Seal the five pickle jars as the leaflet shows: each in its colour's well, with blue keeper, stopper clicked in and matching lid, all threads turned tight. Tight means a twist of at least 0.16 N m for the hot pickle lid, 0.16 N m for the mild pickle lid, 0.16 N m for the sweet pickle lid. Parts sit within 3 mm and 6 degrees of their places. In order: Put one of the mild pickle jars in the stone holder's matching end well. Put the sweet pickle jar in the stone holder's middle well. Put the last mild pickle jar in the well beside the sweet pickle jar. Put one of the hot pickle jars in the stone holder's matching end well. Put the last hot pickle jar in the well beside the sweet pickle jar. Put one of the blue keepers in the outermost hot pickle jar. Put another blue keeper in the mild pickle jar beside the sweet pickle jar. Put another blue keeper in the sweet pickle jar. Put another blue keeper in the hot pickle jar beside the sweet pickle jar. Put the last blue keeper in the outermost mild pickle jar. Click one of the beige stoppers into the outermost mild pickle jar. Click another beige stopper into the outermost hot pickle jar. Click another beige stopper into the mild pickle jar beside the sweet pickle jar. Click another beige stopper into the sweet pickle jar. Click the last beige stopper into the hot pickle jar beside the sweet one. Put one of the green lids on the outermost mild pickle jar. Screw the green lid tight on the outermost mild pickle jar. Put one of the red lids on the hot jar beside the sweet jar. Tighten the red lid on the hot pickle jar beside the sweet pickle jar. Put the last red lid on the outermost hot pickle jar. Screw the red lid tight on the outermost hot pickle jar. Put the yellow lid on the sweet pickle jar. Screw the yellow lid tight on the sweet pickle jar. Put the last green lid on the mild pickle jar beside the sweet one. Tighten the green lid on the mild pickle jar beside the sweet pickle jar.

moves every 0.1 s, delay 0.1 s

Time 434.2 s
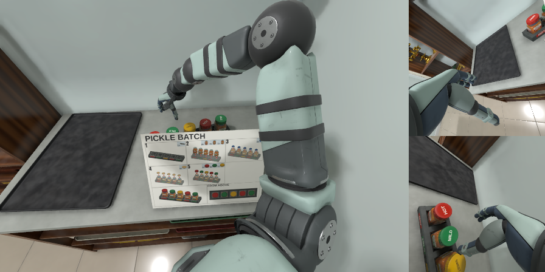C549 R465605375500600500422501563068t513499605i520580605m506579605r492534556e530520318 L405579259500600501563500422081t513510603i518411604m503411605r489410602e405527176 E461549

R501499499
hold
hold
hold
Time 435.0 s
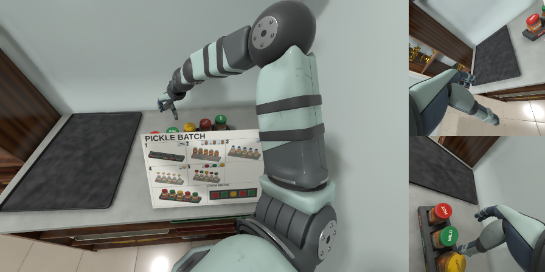C549 R465604375500600500422501563068t513499605i520580605m506579605r492534556e530520317 L405579259500600501563500422081t513510603i518411604m503411605r489410602e405527176 E461549

done
